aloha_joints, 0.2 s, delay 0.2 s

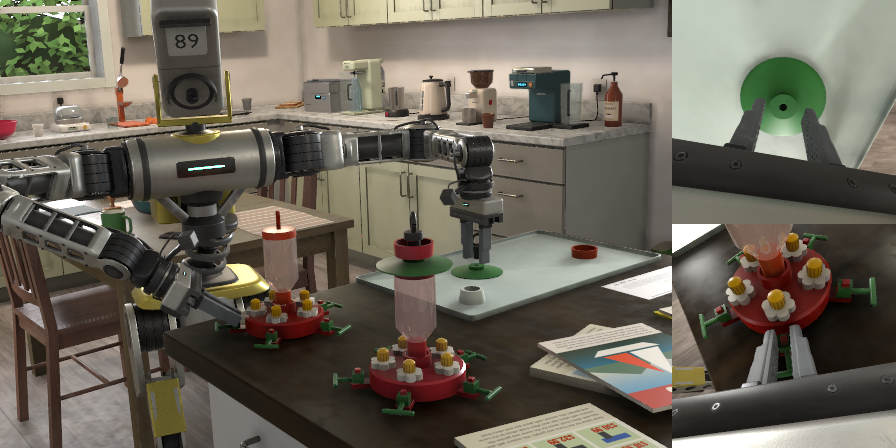R joints 100 50 -120 115 -53 16 -47, 426 -43 32, 19 80 -57, 97 -23 0, 15. L joints 100 96 -98 107 -90 93 -71, 324 487 41, 0 0 -100, -99 -14 0, 41. Torso joints 407. Base. Camera 1742 -346 486, -91 34 -22, 36 93 -5
[1.746, 1.681, -1.703, 1.862, -1.572, 1.616, -1.246, 0.38, 1.742, 0.868, -2.096, 2.003, -0.927, 0.282, -0.820, 0.13, 0.407, 0.000, 0.000, 0.000]

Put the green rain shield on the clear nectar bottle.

[1.716, 1.682, -1.726, 1.862, -1.585, 1.563, -1.248, 0.38, 1.742, 0.869, -2.097, 2.004, -0.928, 0.281, -0.820, 0.00, 0.407, 0.000, 0.000, 0.000]
